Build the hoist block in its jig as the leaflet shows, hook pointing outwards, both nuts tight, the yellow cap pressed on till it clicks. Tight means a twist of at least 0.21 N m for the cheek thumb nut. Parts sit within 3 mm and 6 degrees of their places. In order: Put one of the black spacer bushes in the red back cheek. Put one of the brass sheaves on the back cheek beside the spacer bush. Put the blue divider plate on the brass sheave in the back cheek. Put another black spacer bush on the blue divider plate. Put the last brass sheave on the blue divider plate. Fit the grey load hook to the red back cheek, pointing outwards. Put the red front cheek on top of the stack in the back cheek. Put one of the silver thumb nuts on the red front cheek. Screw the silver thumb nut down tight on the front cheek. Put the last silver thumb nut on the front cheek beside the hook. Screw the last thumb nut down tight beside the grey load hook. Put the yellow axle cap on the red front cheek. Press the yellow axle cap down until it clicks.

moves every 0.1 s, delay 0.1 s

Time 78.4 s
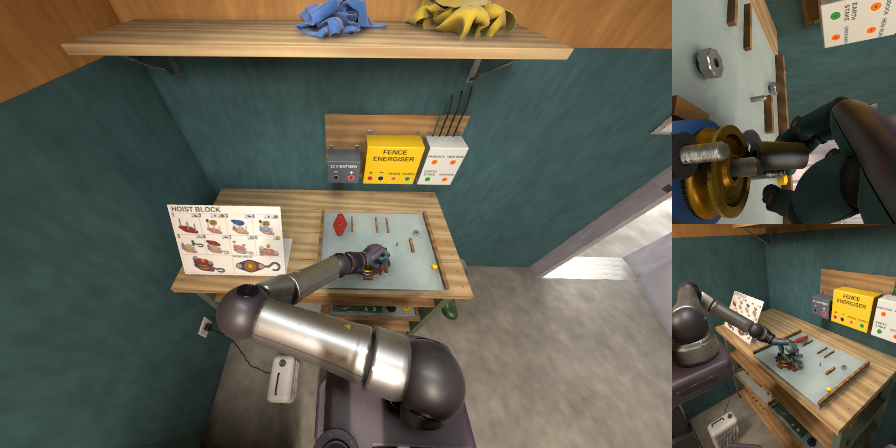C552 R546698359566574491541474587017t515531624i524564626m506563625r490540566l479539560e456613283

R497495501504484514500i500501500
R497496501501483516500i499500500
R497496502499483518500
R498497501498487515500
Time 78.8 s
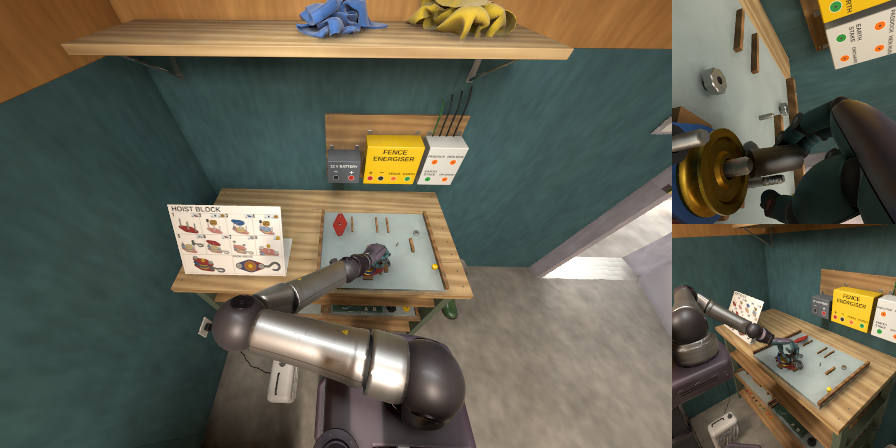C552 R545697360556583504531475592025t515527624i524567625m506567626r490540566l479539560e455615279

R499497500499492510500
R500499499499496505500
R500499499i501500500
hold
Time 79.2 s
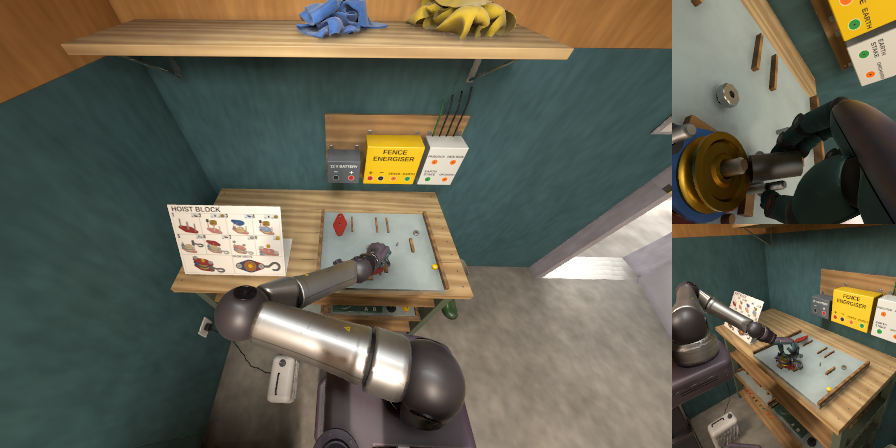C552 R543697360544589508523480595025t515527624i523567625m506567626r490540566l479539560e456612283

hold
R501498500497495507500
R502497501494491514500e514473533
R503496501492487519500
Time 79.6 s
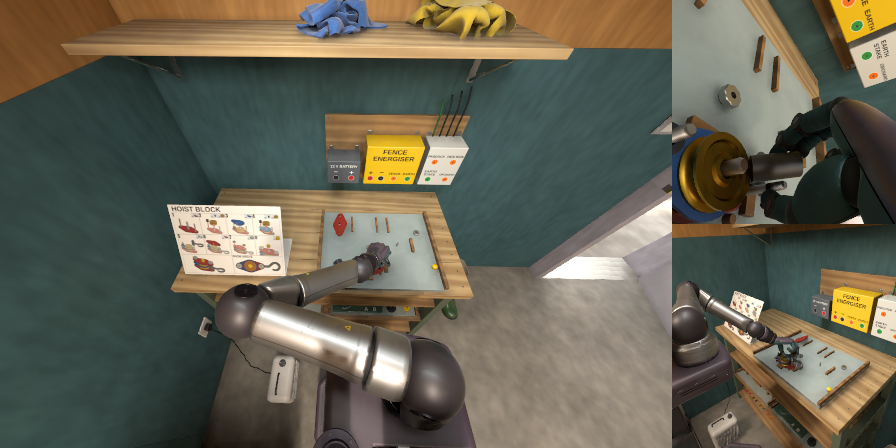C552 R543697361542590508522481596025t515527624i524567625m506567626r490540566l479539560e457611284

R503496502491486521500
R502495502491485522500
R502495502491485523500
R502495501490484523500
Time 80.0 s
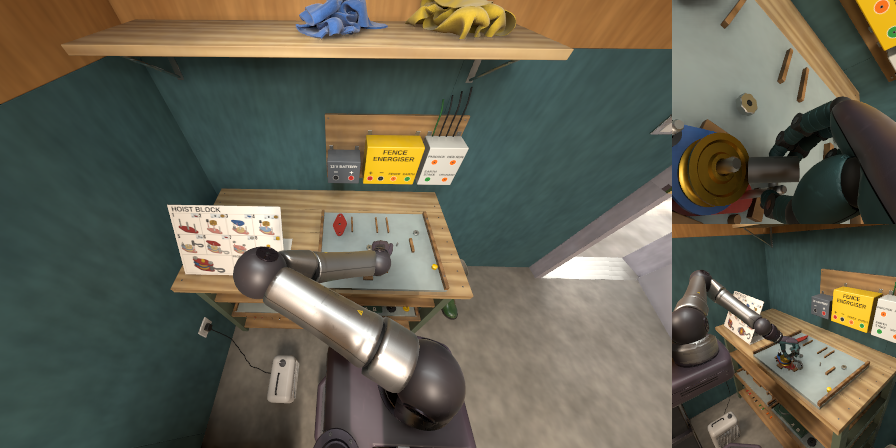C552 R543696361521598503510494599025t515527624i524567625m506567626r490540566l479539560e466600300

R502496501490484523500
R503496501489483522500e554482546
R503496500490484521500
R503497499492489515500
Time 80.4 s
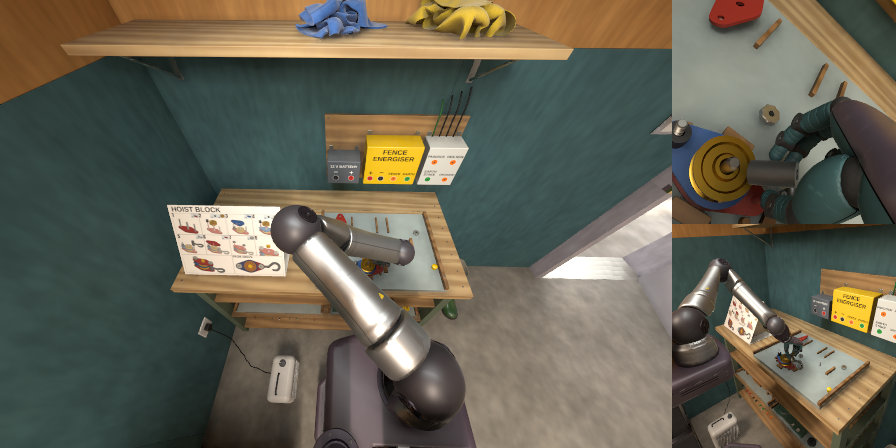C552 R542695362497600494492506599025t515527624i524567625m506567626r490540566l479539560e482590317

hold
hold
R500499499
hold
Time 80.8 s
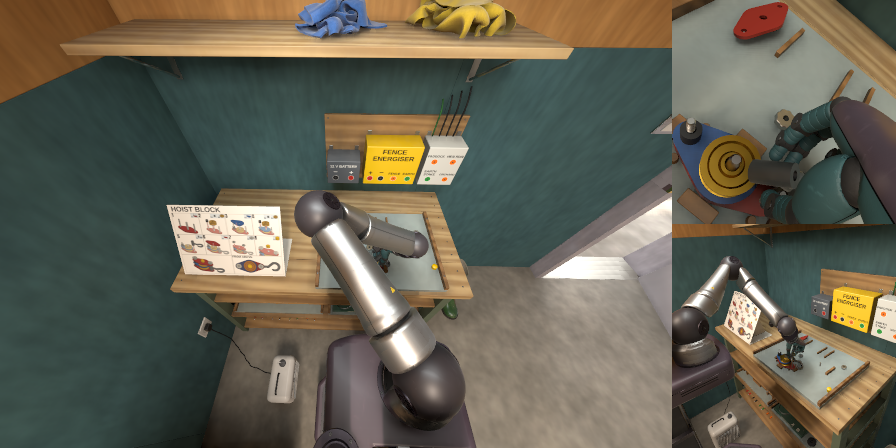C552 R542694361485598486481511598025t515527624i524567625m506567626r490540566l479539560e491588324

hold
R501499500t500505500i500496500m500494500
hold
R501500501t500505500i500495500m500494500
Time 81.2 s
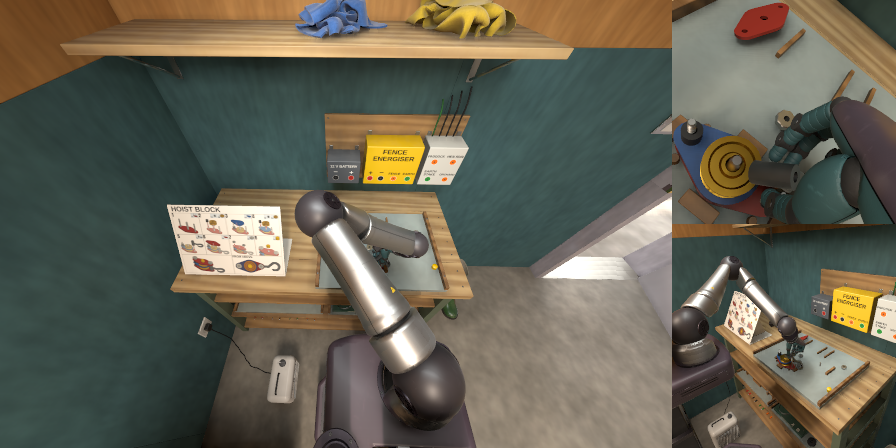C552 R542694361485598486481511598020t515529625i524565625m506564626r490540566l479539560e491588324

Rt499500500i500495500m500499499
Ri500495500
Rt500500499i500495500
Rt501509498i499498499m500496499
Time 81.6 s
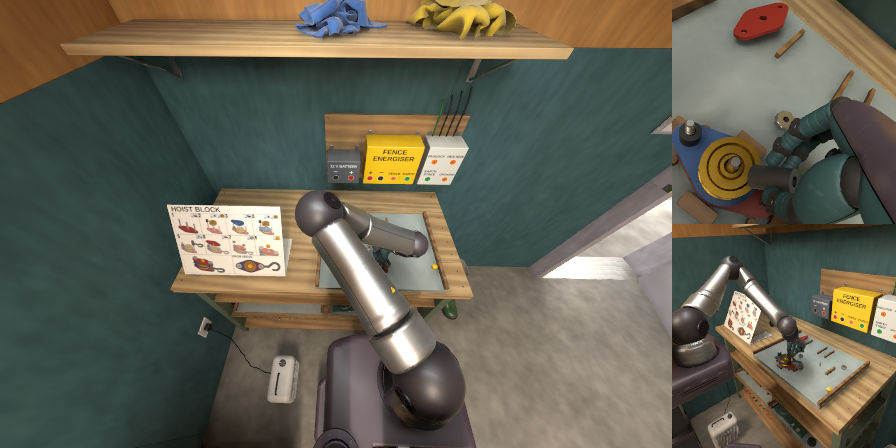C552 R542695362485598486481511598017t514529625i524560626m506562625r490540566l479539560e491588324

Rt502520494i498494497m500491497r500500497l500500498
Rt503524492i498493496m499490496l501500497
Rt503524491i498490496m499488495r500500497
Rr500500497l501501497
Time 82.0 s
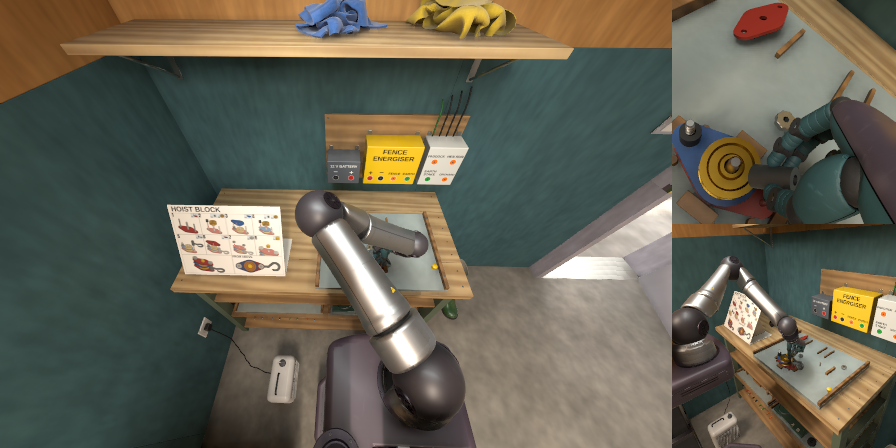C552 R542695362485598486481511598013t515533624i524559625m506562625r490540563l479539557e491588324

Rt502522492r500500497
Rm500487494r500500497l500500498
Rr500500497l500500498
R501498499
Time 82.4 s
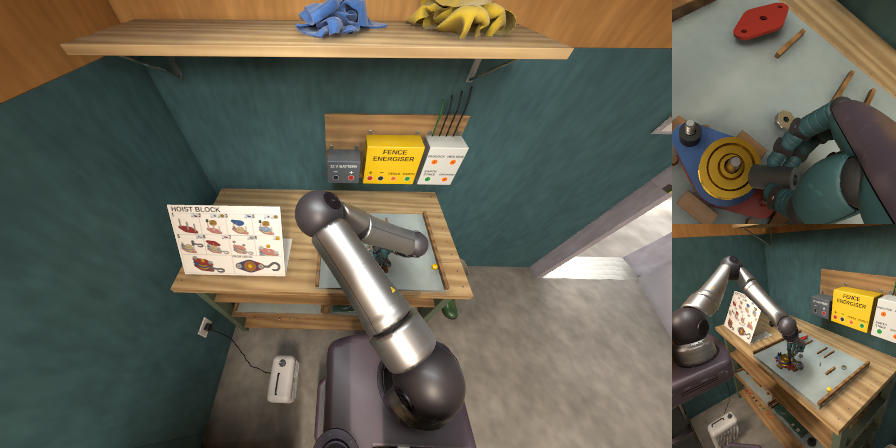C552 R542695362485598486481511598013t515533624i524559625m507562625r490540560l479540555e491588324

Rr500501497l500501498
R500496499
R500493499501501499500
R501490498501502497500r499501499l500501499
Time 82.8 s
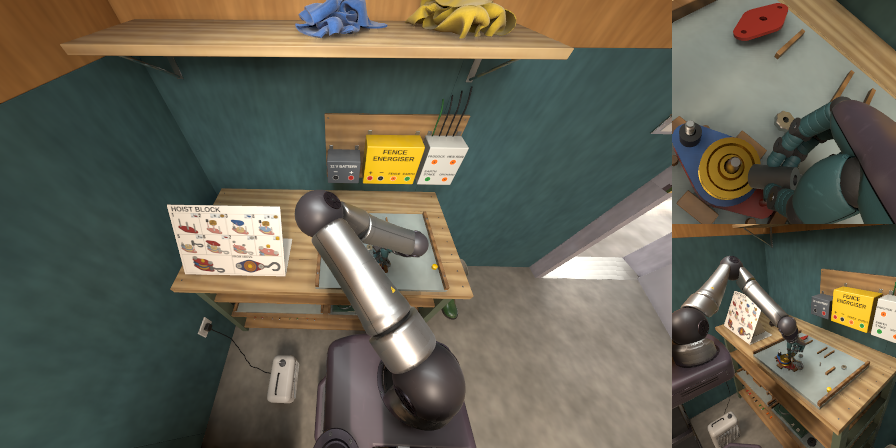C552 R541694362485598486481511598013t515533624i524559625m507562625r490541557l479541552e491588324

R501487497501503493500
R501486497501505489500
R500485497502507484500t502524491m498486493r500502499e466493466
R500486496503510480500t503527489i498488496m498484492e459497458
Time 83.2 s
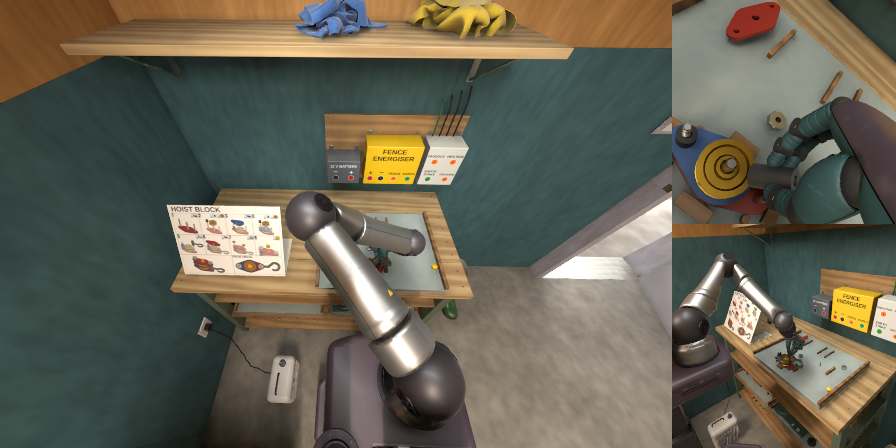C552 R542691361492599487486511598013t515533624i524559625m507562625r490542556l478542551e487585320

R499487496503511477500t503530487i498487495m498483491e455502451
R500489495503512475500t504531486i497486495m499482491
R500492496503513474500
R501495496504513473500
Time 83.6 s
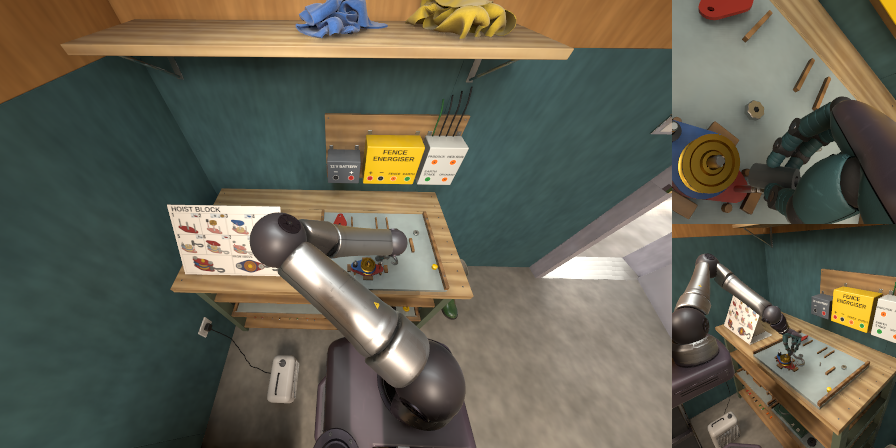C552 R542687360516598490501510599012t515533624i523559625m504561625r490543556l478542551e474585306

R501498497504512474500
R500499497503511476500
R501500497503510479500t502530487i498485494
R500500498502507484500
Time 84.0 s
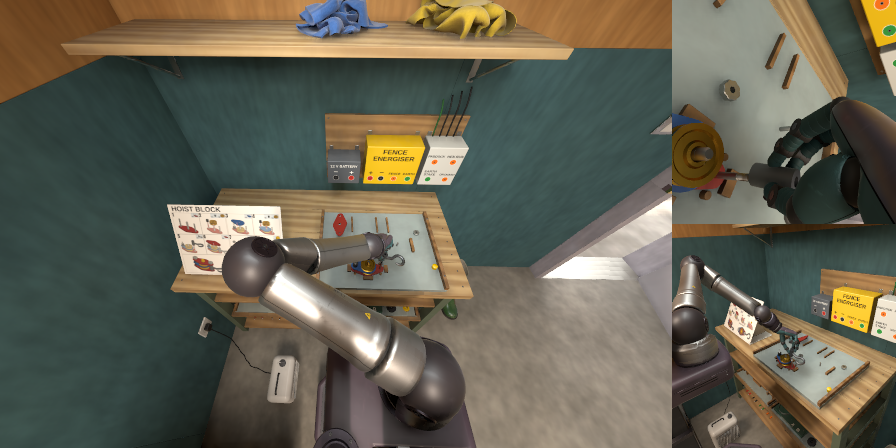C552 R544686359540591489517505598012t515534624i523559625m503561625r490543556l478542551e467586293

R501499499502505488500
R501499499501503492500
hold
hold
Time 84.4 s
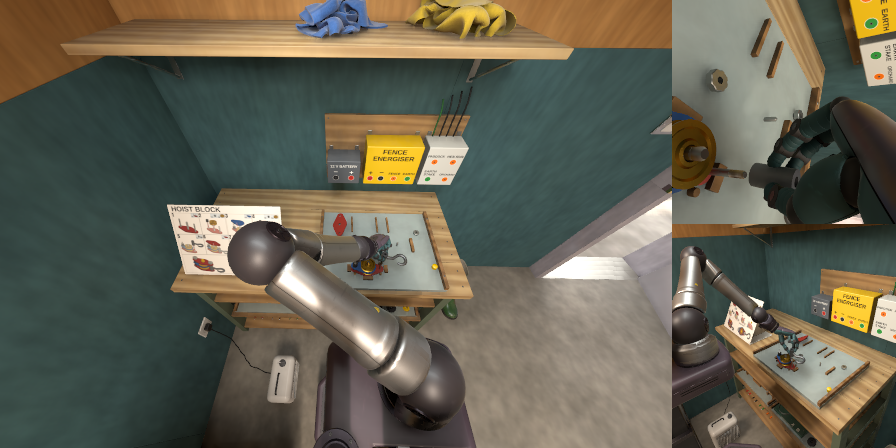C552 R544686359551585488523500597012t515534624i523559625m503561625r490543556l478542551e472577294

hold
Rt501530487m502482490
R501499499
hold
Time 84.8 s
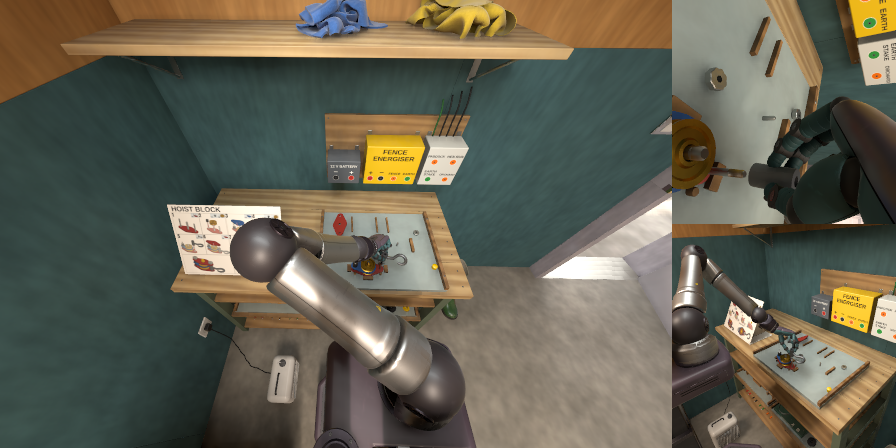C552 R544686359552584488523500597012t515533624i523559625m506561625r490543556l478542551e473576295

R501499499500499499500
R500501499499497494500t505531487i498489496e496505498
R498503498498494489500e492510496
R498504498498494489500t508531486m497480489
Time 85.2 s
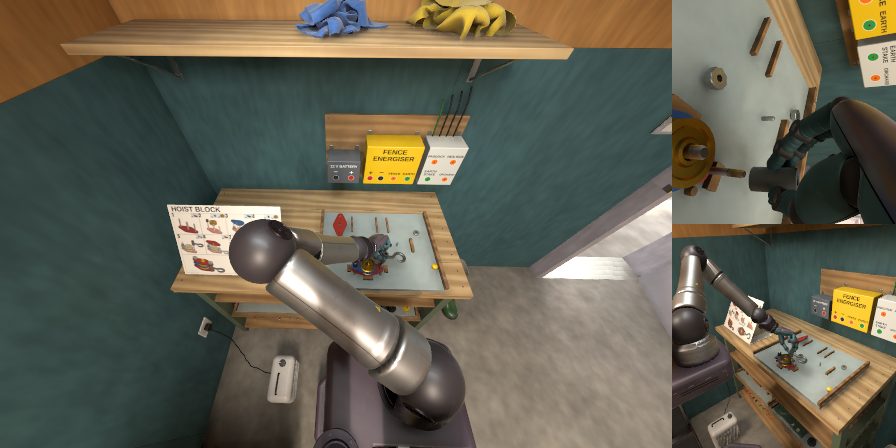C552 R544686359555583488521500598012t510533624i523556624m509562626r490543556l478542551e472576294

R499505499
R500505499
R501505499t509532486i498491496
R501505499
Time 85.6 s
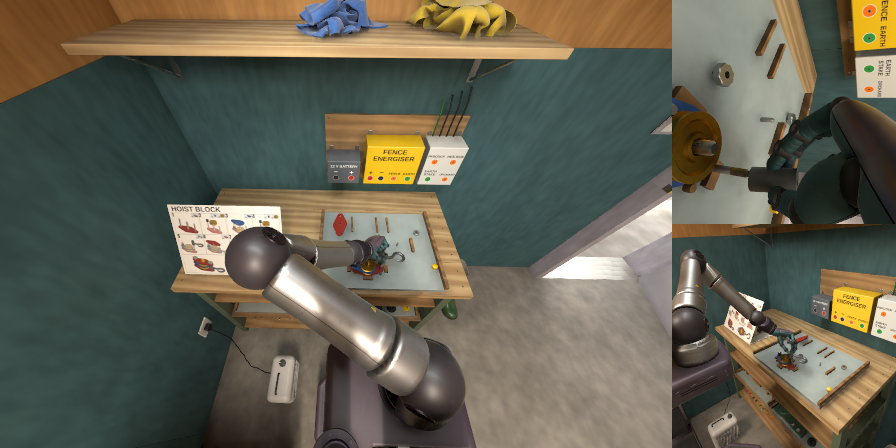C552 R543688359562578490517500599011t510533624i523556624m511562625r490543556l478542551e470580294

R501504499t510532486m494479488
R501504499
R501504499
R501505499i499489496m504485492
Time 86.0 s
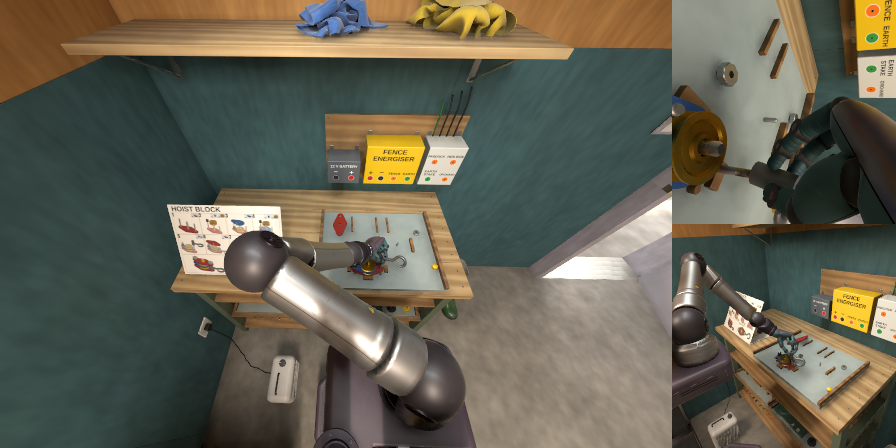C552 R544690359562578490517500599008t518535624i523557624m500559624r490543556l478542551e468583294

R501506499t498525488i499488495m506484491
R501499499t494522490i498487495
Rt492522490m500479488
Rt500519491i497488495m499497501
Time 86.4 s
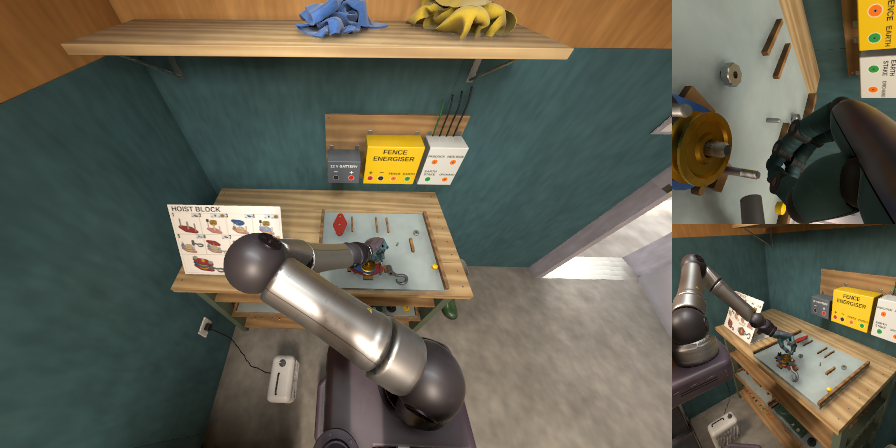C552 R543690359562578490517500599000t519547620i523555624m506546617r490543556l478542551e468584294

Ri498487495
Ri498486495
Rt501519490i498484494m499497499
Rt497489505i500500501m501510506r500497507l501498506
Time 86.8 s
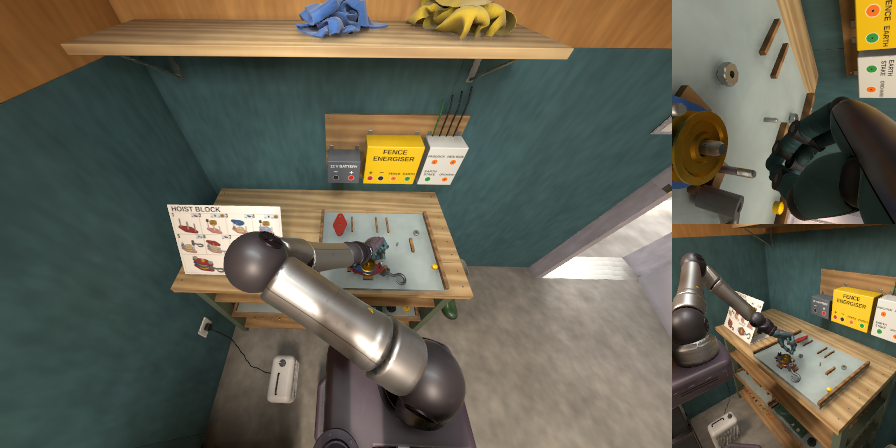C552 R543690359562578490517500599000t518549619i524556625m506545619r490543556l478542551e468583294

Rt497487505i500501501m501511506
hold
Rr500500502
Rr500500502l500500502
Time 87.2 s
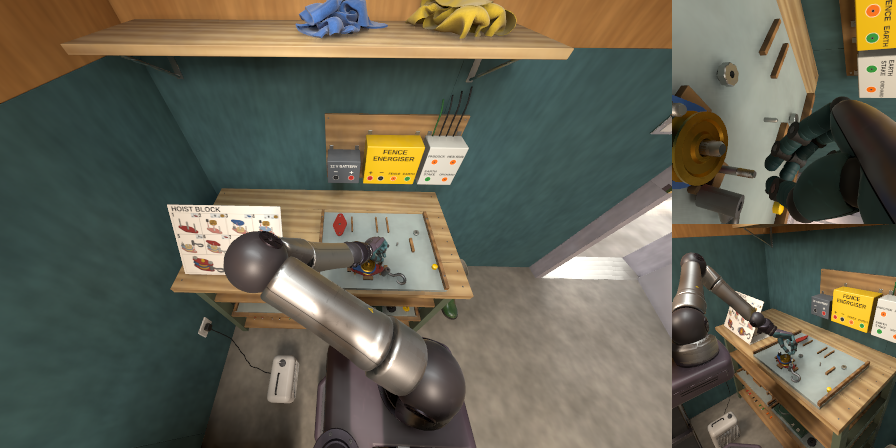C552 R543690359562578490517500599003t516538624i524556626m506555625r490540563l479539557e468583294

Rt499500500r500500502
R501499499500500501500t500495500i499505499m500505500r500500502l500500502
R503494498498502503500t500490500i499510499m500510500r500500502
R504489498496505506500i500509500
R508488497491509512500e570435535
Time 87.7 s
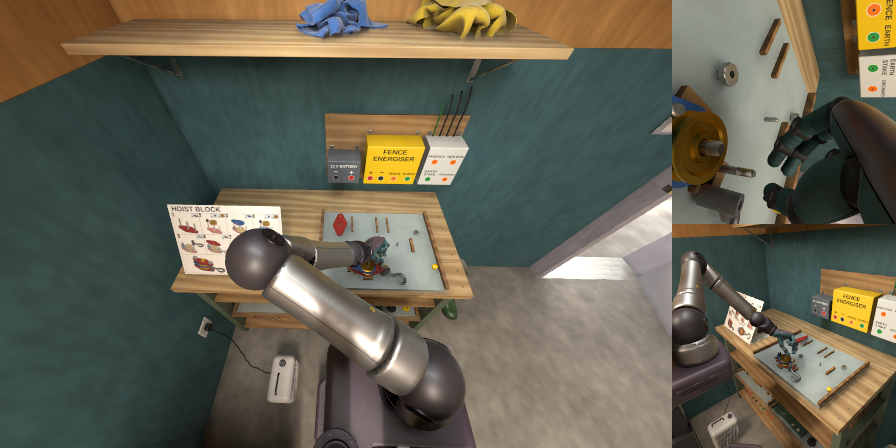C552 R544689359561579488518501598017t515531624i524563625m506563625r490540566l478539559e469582294

R512491497487513517500e595431542
R515494497484515522500m500501500e608439541
R515497496486513525500e606453532
R515498495488511526500e598466522
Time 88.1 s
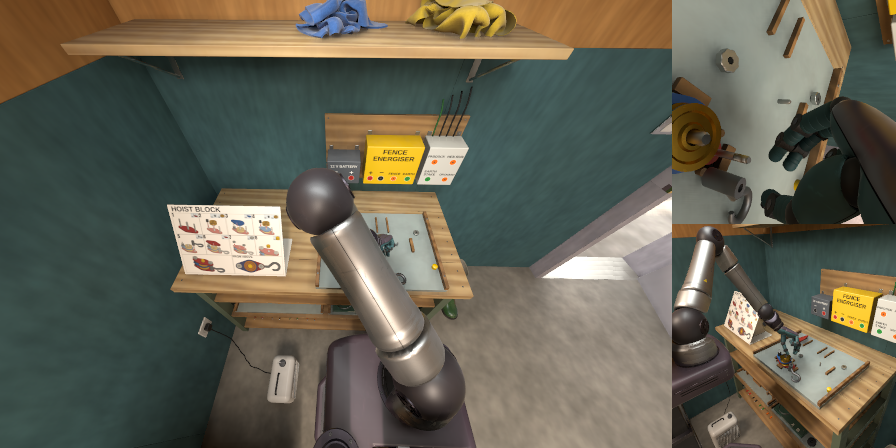C552 R546687357542585469530519594024t515527624i524566625m506566625r490540566l479539560e494562307

R515500494490509526500e593476515
R516501493495508526500
R518503492503506526500
R519505490510505525500
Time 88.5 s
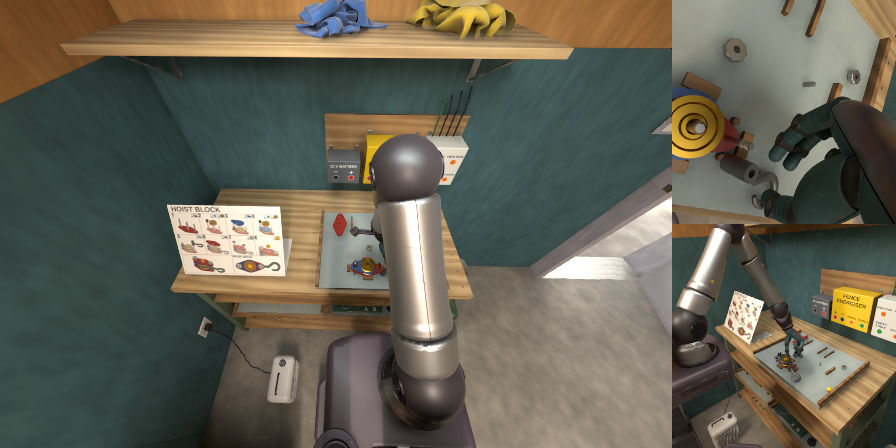C552 R549688355513590457531537588024t515527624i524566625m506566625r490540566l479539560e524552313

R519507487515505524500
R519510486522506523500
R519515485530507521500e568514501
R515521486530508517500e554525513
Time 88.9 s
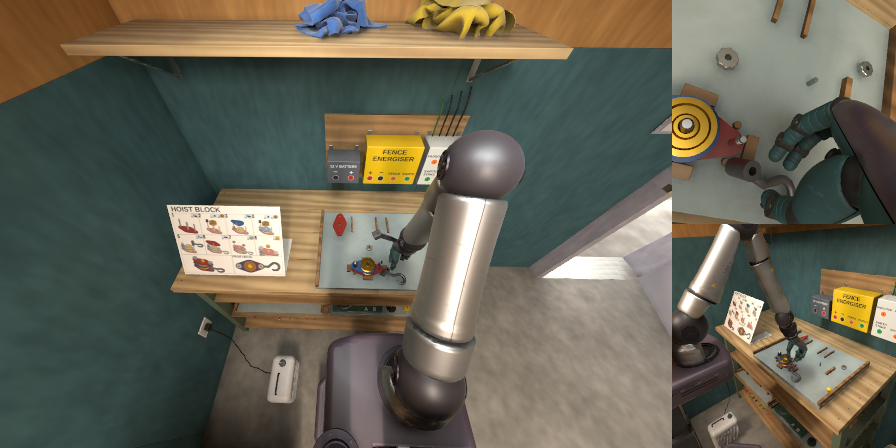C552 R554691352486596474527529592024t515527624i524566625m506566625r490540566l479539560e549550311

R511525489524507511500
R506521492515505506500
R503514496
hold
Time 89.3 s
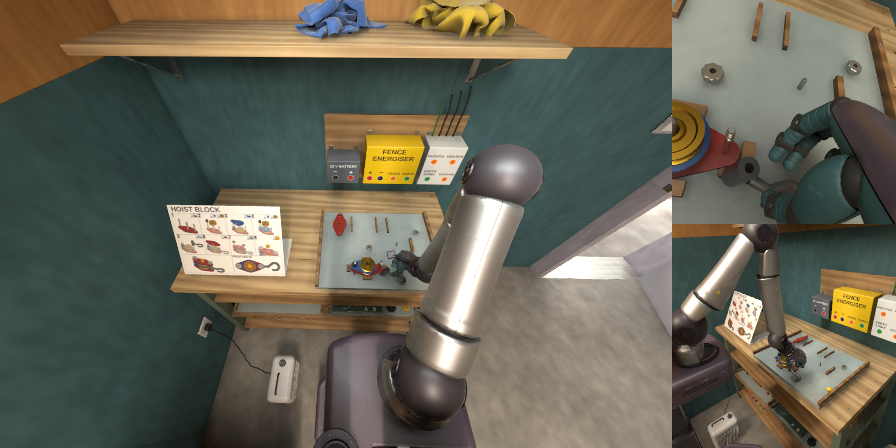C552 R557698350473596500531509595024t515527624i524566625m506566625r490540566l479539560e563558316

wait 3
R500499499
hold
R499499499
hold
hold
